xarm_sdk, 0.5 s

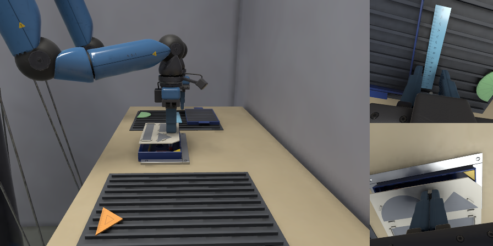R 473 -53 66, 0 0 -100, -1 -100 0, 5. L 497 294 49, -1 0 -100, -100 -5 1, 31. Base. Camera 472 -848 317, 5 96 -29, 100 -5 1
right.set_servo_cartesian([473.2, -53.0, 65.9, 180.0, -0.3, -0.7])
right.set_gripper_position(45)
left.set_servo_cartesian([497.1, 293.5, 48.9, 179.4, 0.1, -87.2])
left.set_gripper_position(278)
base.move(0.0, 0.0, 0.0)

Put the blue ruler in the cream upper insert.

right.set_servo_cartesian([472.6, -51.7, 59.9, 180.0, -0.2, -0.2])
right.set_gripper_position(0)
left.set_servo_cartesian([497.4, 293.4, 44.7, 179.4, 0.1, -87.2])
base.move(0.1, -0.1, 0.0)
